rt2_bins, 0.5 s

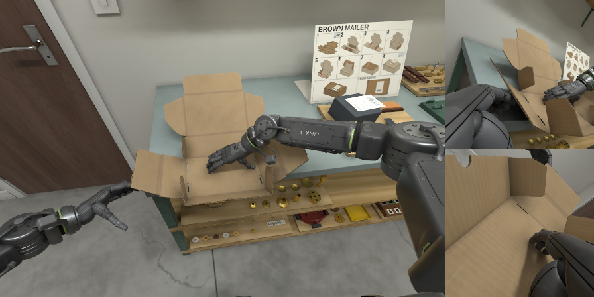R 503 -88 -3, 1 2 -100, 3 100 2, 81, tips 13 -31 88, 18 110 90, 3 110 90, -11 110 88, -26 106 69. L 391 185 60, -14 -92 -37, -99 15 0, 81, tips 12 18 100, 17 -95 101, 3 -97 101, -10 -97 98, -24 -94 81. Base. Head -8 49. Camera 127 -10 544, 65 -9 -75, -13 -99 0

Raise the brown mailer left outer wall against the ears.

0 128 128 128 128 128 128 2 127 128 127 128 128 128 127 129 129 128 128 128 128 128 128 149 96 140 123 129 128 2 128 120 131 128 135 131 128 135 130 128 134 130 128 133 131 128 128 128 128 128
